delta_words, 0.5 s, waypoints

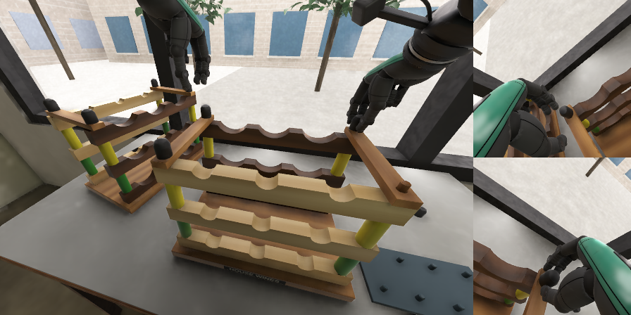R 254 135 327, -4 100 4, 29 -3 96, 20, tips 14 30 124, 25 65 125, 5 65 126, -10 43 56, -22 42 51. L -86 61 364, 0 100 0, -31 0 -95, 40, tips 15 -19 124, 23 -74 125, 6 -74 125, -10 -40 66, -22 -39 59. Base. Head -1 20. Camera 1201, 0 57 82, 100 0 0

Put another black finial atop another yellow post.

R up 11 tipnear 1 tipright 1 open 8t500496500i500504500m500504500r500499503l501498502 L right 0 open 1t500500500i500500500m500501500r500500499l500500500 B500500500
